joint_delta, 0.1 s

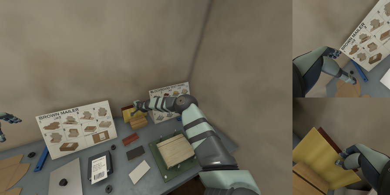R joints 104 21 40 70 15 19 -37, 724 -177 148, 34 2 -94, 94 5 34, 0, tips 13 34 104, 19 45 105, 5 45 105, -8 34 51. L joints 146 48 35 77 52 -20 -60, 582 405 358, 0 0 -100, -100 0 0, 81, tips 13 10 103, 18 -89 104, 3 -89 105, -11 -90 102. Torso joints 819. Base. Head -22 37. Camera 136 -32 716, 74 -30 -60, -38 -93 0

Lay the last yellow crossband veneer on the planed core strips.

R514492508482537451508500t502515494i498491496m499493497r500500499 L500501500500500500500500 B500500500
